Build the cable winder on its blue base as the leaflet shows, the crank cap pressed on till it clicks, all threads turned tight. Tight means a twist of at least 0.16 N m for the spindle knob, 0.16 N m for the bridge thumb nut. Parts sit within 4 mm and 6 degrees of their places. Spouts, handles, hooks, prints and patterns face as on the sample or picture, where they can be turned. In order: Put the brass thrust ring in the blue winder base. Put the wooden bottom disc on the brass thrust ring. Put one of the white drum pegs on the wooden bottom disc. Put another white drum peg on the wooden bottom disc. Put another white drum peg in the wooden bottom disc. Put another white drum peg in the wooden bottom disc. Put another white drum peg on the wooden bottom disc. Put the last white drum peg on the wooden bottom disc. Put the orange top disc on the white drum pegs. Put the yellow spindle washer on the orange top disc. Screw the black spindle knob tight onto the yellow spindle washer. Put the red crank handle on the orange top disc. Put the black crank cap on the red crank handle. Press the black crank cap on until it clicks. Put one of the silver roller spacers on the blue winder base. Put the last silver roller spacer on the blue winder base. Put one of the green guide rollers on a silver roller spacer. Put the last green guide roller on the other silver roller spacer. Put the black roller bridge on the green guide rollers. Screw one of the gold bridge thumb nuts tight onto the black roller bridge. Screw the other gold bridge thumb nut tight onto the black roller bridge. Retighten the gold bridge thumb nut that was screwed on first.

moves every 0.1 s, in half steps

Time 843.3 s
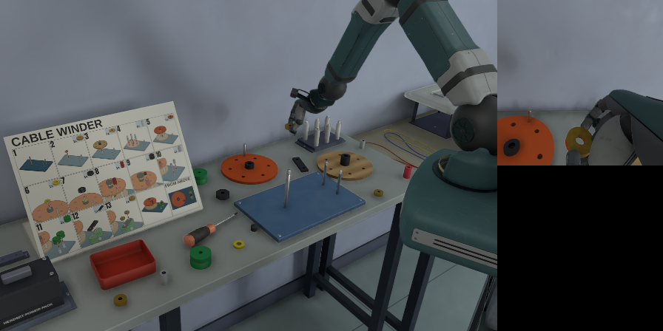C529 R537656585461592500500500600020t518522606i517570608m506545565e583535513

R487494390499488498500
R487500390500488500500
R487500390500486500500
R487502390499484498500
R486504391497484500500
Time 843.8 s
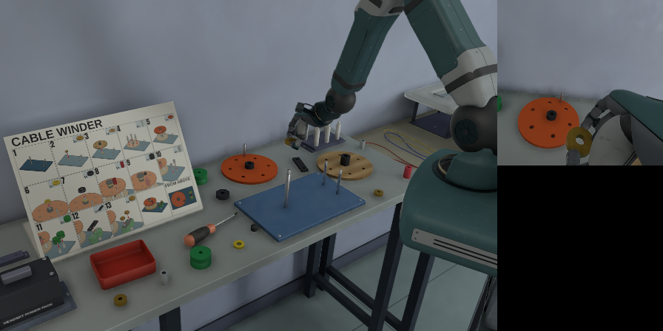C529 R535655556461592496487499599020t518522606i517570608m506545565e581527502

R487506398498484501500
R489508410500486500500
R490510430499488498500
R491512450497492500500
R494510468498494501500
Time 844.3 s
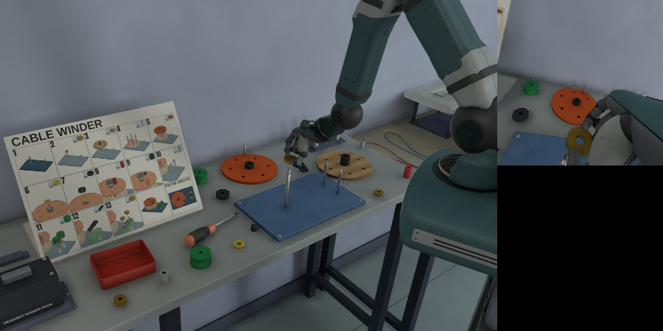C529 R533658535462592491476500597020t518522606i517570608m506545565e577525496

R497508481
R498504491
hold
hold
hold
R500502500
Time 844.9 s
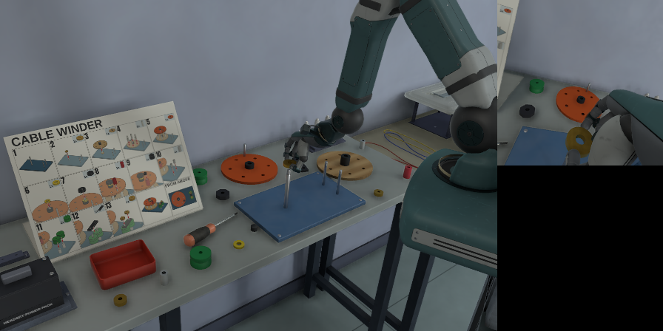C529 R532659532462592490475500597020t518522606i517570608m506545565e576526496

R498506501
R498510501
R500510500
R500508500
R500508500
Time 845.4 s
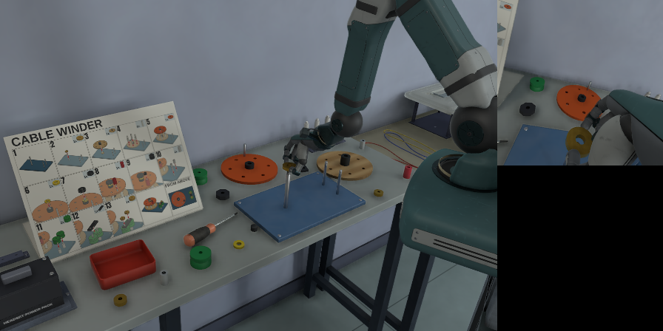C529 R532661532462592490475500597020t518522606i517570608m506545565e574527498

R500510500
R500510500
R500510500
R500510500
R500510500
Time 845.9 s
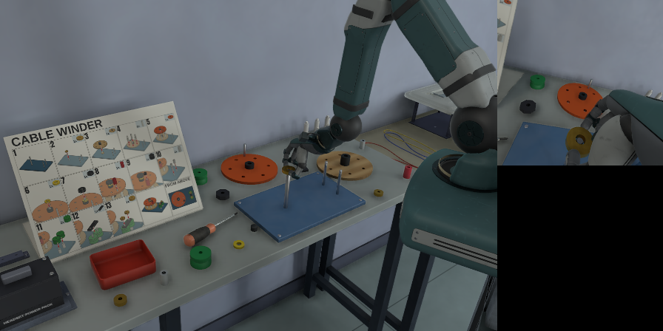C529 R532664532462592490475500597020t518522606i517570608m506545565e572530499

R500510500
R500508500
R500508500
R500510500
R500510500
